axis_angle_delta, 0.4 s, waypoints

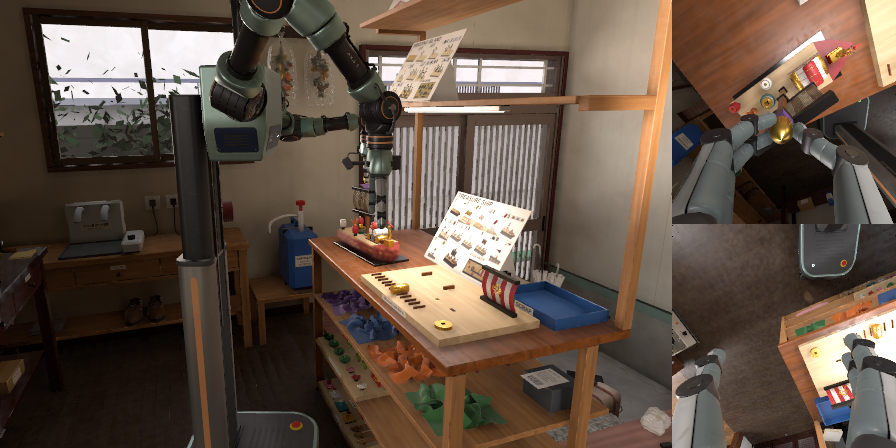R 411 -360 363, 0 0 -100, 0 100 0, 126, tips 0 -75 146, 12 74 147, -12 74 147. L 427 531 317, 0 0 -100, -18 -98 0, 16, tips 0 16 145, 12 -16 146, -12 -18 146. Base. Camera 335 -1398 593, -2 97 -24, 100 2 -1

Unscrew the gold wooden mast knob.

right position: 0.0 0.0 0.0
left position: 0.2 0.0 0.1; rotation: 0.00 0.00 1.00 53.8; gripper: 0.1; thumb: 0.0 -1.1 -0.5; index: 0.0 0.7 -0.3; middle: 0.0 1.0 -0.4
base: 0.0 0.0 0.0
